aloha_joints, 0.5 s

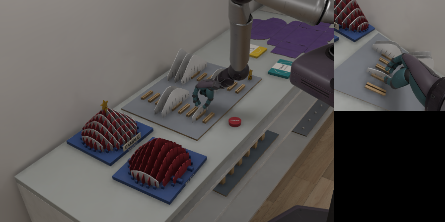R joints -44 73 -15 104 -2 -43 29, 491 273 61, 11 17 -98, 92 35 16, 17, tips 15 31 124, 24 63 125, 6 63 125, -10 40 66, -22 39 59. Torso joints 867. Base. Camera -657 1034 997, 73 -38 -57, -51 -86 -7
[-0.775, 1.278, -0.255, 1.820, -0.033, -0.746, 0.501, 0.17, 0.015, 0.031, 0.124, 0.024, 0.063, 0.125, 0.006, 0.063, 0.125, -0.010, 0.040, 0.066, -0.022, 0.039, 0.059, 0.867, 0.000, 0.000, 0.000]

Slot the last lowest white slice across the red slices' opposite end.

[-0.772, 1.303, -0.252, 1.803, -0.026, -0.755, 0.499, 0.12, 0.015, 0.034, 0.124, 0.024, 0.059, 0.125, 0.006, 0.058, 0.125, -0.010, 0.040, 0.066, -0.022, 0.039, 0.059, 0.867, 0.000, 0.000, 0.000]
